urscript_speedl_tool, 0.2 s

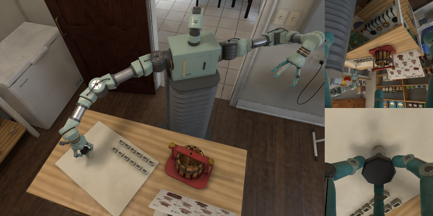R -521 1178 541, 0 100 1, 40 -1 92, 49, tips 0 -33 146, 28 16 146, -29 17 146. L 649 916 856, -48 82 -31, 81 29 -50, 142, tips 0 82 147, 71 -41 147, -71 -41 147. Base. Camera 1279, -3 81 58, 100 4 0

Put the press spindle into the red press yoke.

speedl(in_tool([-0.012, 0.008, -0.264, 0.04, 0.01, -0.88]), a=5) # right
rq_move(193) # right
set_thumb([0.000, 0.000, 0.000]) # right
set_index([0.000, 0.000, 0.000]) # right
set_middle([0.000, 0.000, 0.000]) # right
speedl(in_tool([0.000, 0.000, 0.000, 0.00, 0.00, 0.00]), a=5) # left
rq_move(0) # left
set_thumb([0.000, 0.000, 0.000]) # left
set_index([0.000, 0.000, 0.000]) # left
set_middle([0.000, 0.000, 0.000]) # left
set_base([0.000, 0.000, 0.00])
